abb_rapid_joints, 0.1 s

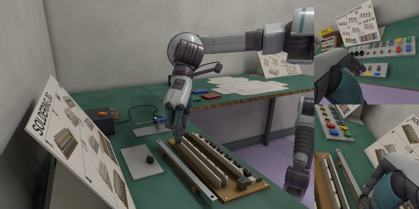R joints 95 81 -63 110 67 -56 30, 718 -476 890, 3 -1 -100, 100 6 3, 0, tips 21 43 153, 25 73 155, 9 55 80. L joints 122 30 -75 113 58 -97 77, 718 -23 1033, 0 0 -100, -100 0 0, 119, tips 22 14 152, 30 -130 154, 6 -130 154. Torso joints 340. Camera 1232 -228 1174, -80 -50 -32, -52 85 -3
T_ROB_R: MoveAbsJ [95.4,80.8,-63.4,110.1,66.9,-56.3,30.2], vmax, fine, tool0;
T_ROB_R: g_MoveTo 0.1;
T_ROB_R: Set_thumb [20.9,43.3,152.9];
T_ROB_R: Set_index [24.7,72.5,154.6];
T_ROB_R: Set_middle [9.0,55.1,79.8];
T_ROB_L: MoveAbsJ [122.4,29.9,-74.8,113.2,58.1,-97.3,76.7], vmax, fine, tool0;
T_ROB_L: g_MoveTo 119.0;
T_ROB_L: Set_thumb [21.5,13.5,151.9];
T_ROB_L: Set_index [29.9,-129.7,153.6];
T_ROB_L: Set_middle [5.8,-130.2,154.5];
Set_torso [340.2];

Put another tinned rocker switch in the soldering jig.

T_ROB_R: MoveAbsJ [93.5,85.2,-63.0,112.2,80.7,-49.9,10.5], vmax, fine, tool0;
T_ROB_R: g_MoveTo 0.4;
T_ROB_R: Set_thumb [23.3,60.1,147.8];
T_ROB_R: Set_index [27.1,56.0,148.8];
T_ROB_R: Set_middle [9.0,55.1,79.6];
